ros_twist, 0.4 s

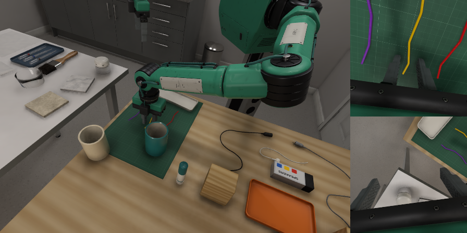R 578 2 1053, 0 0 -100, 0 100 0, 110. L 609 278 815, -1 1 -100, -77 64 1, 29. Camera 732 781 1365, -30 -65 -70, -94 32 10

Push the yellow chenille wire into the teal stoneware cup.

right_twist: {linear: {x: 0.000, y: 0.000, z: 0.000}, angular: {x: 0.00, y: 0.00, z: 0.00}}
right_gripper: {position: 0.110}
left_twist: {linear: {x: 0.002, y: -0.001, z: 0.000}, angular: {x: 0.00, y: 0.00, z: 0.00}}
left_gripper: {position: 0.000}
